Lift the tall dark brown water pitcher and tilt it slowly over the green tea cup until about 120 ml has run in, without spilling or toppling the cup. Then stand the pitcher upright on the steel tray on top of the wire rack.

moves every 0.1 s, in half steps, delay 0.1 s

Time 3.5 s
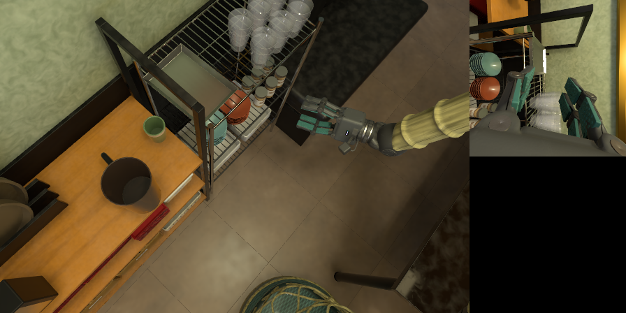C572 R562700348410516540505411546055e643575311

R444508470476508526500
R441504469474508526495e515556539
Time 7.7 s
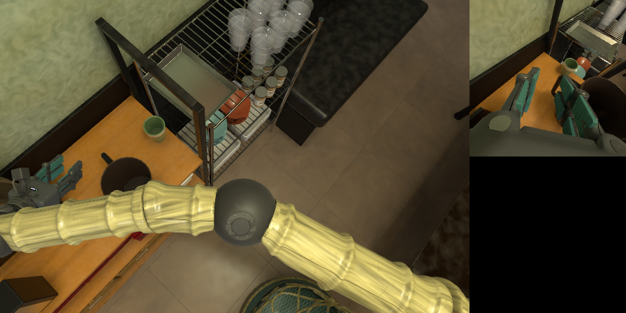C572 R409701307520563575596503472038e514639272

hold
R502506499502502499500
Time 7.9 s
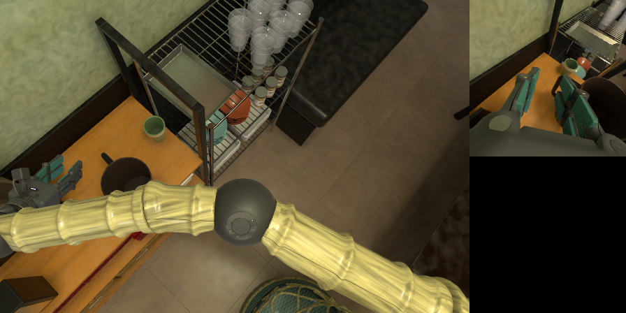C572 R409701307520563575596503472038e514639272

R505516502504504498500
R509536505507510495500
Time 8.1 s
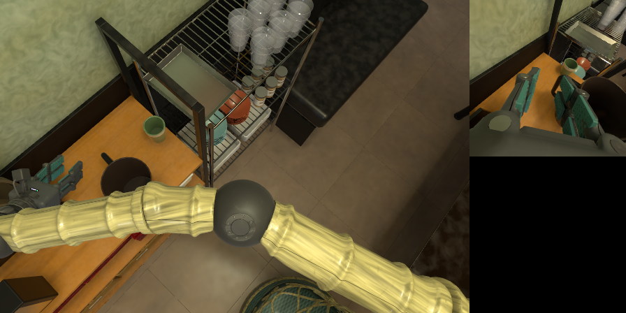C572 R409703307521562575595503470038e513640271

R514554507509516492500
R518566507511518491500
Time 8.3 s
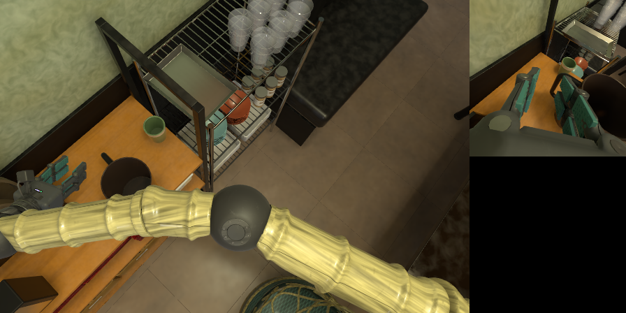C572 R410707308526560576594502466038e512643270

R519566509511518491500
R522562515511518491500
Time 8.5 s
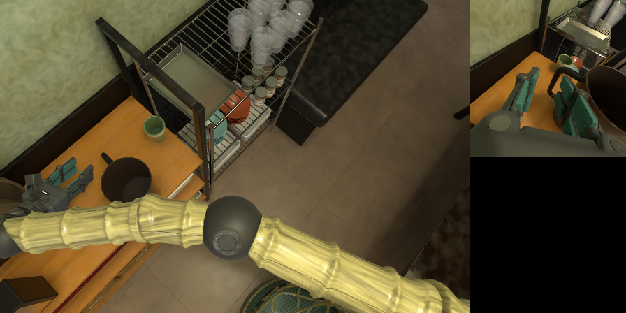C572 R412715309533556576592500460038e510650267

R522556517509516492500
R523548518508512494500
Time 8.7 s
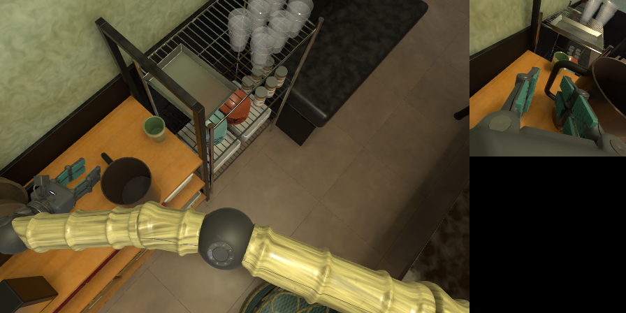C572 R415721311540552576589498454038e508659262

R522540521508512494500
R521532524507510495500
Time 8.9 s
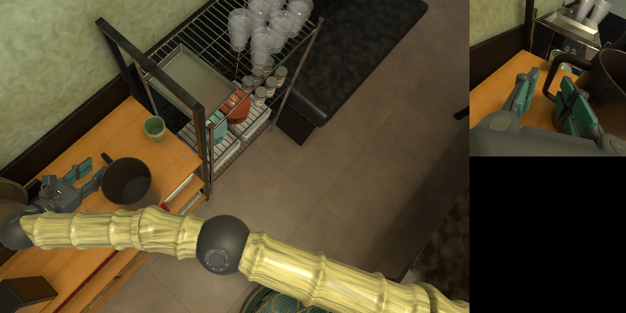C572 R417726313545549575586498450038e507665260

R521526524505508496500
R521518528506506498500
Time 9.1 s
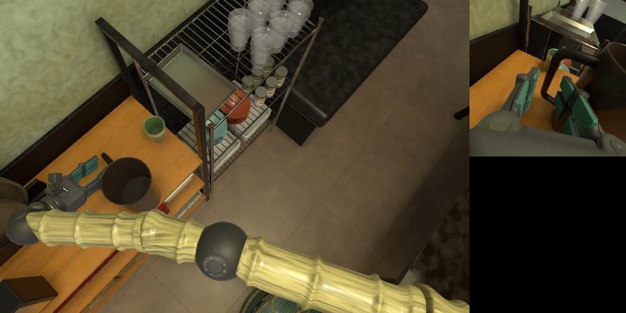C572 R420730316549546574584497446038e506672257

R520514526
R517508523
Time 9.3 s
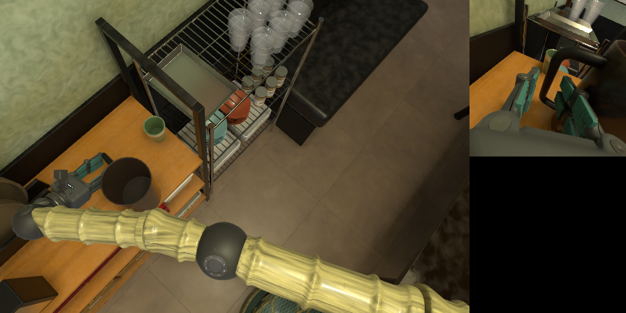C572 R422732319550544574583498445038e507673259

R513506520
R511506515
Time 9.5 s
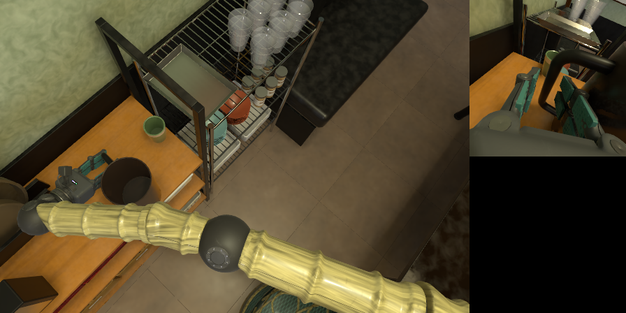C572 R423733321550544574583498445038e508672262

R507504510
R504502505
